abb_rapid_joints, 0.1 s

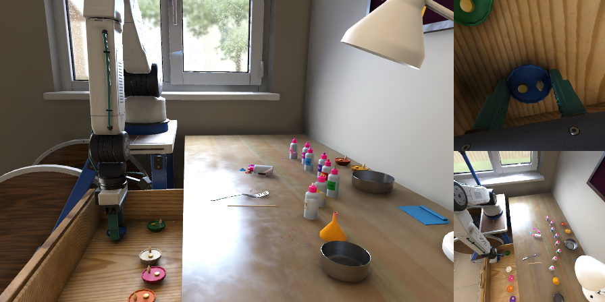R joints 94 46 130 0 5 -94, 204 -443 644, 0 0 -100, 0 -100 0, 49. Camera 392 -1225 1046, 12 96 -24, 99 -12 1
MoveAbsJ [94.3,45.5,129.6,-0.2,4.8,-94.1], vmax, fine, tool0;
g_MoveTo 48.7;

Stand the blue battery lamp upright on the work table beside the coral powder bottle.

MoveAbsJ [94.3,42.3,130.7,-0.1,7.1,-94.2], vmax, fine, tool0;
g_MoveTo 42.9;
